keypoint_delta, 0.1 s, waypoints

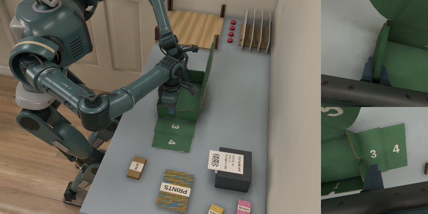R 45 895 837, 5 100 1, -20 2 -98, 0. L 126 973 1099, 44 89 -8, -20 1 -98, 9. Base. Camera 995, 0 72 69, 100 0 0

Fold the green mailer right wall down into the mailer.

R493539392510500497509499488 L499508499508498512504497495 B500500500
